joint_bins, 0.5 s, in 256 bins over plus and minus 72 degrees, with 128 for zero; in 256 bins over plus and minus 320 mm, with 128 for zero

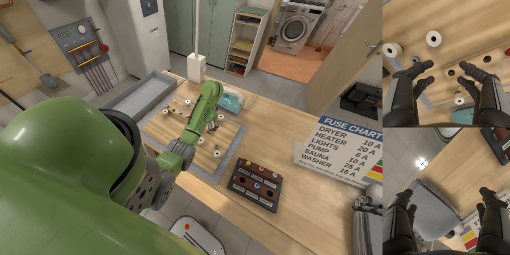R joints 29 -7 88 35 113 156 29, 468 -413 205, 0 1 -100, 58 81 1, 126, tips 18 -74 147, 18 74 147, -18 74 147, -18 -74 147. L joints 11 15 32 66 119 150 -4, 559 284 97, -1 -1 -100, 38 93 -1, 49, tips 18 33 147, 18 -33 147, -18 -33 146, -18 32 146. Torso joints 814. Base. Head 37 53. Camera 93 44 767, 48 37 -80, 60 -80 0

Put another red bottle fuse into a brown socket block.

128 128 128 128 128 128 128 255 128 128 128 128 128 128 128 128 128 128 128 128 148 160 106 105 147 102 128 101 128 128 128 128 128 128 128 128 128 128 128 128 128 128 128 128 128 128
